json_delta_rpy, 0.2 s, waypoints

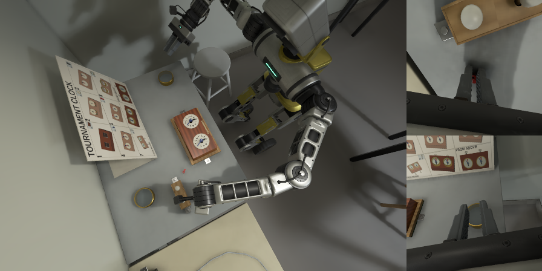R 444 -297 953, 81 15 -57, 18 -98 0, 19. L 579 315 814, 1 1 -100, -54 -84 -1, 8. Base. Camera 595 317 1578, -17 -29 -94, -89 45 2

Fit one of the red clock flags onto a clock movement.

{"left": {"position": {"x": -0.2, "y": -0.7, "z": 16.0}, "rotation": {"roll": 0.0, "pitch": 0.0, "yaw": 0.3}, "grip": 0.00}, "base": {"forward": -0.1, "left": 0.0, "turn_left": 0.0}}
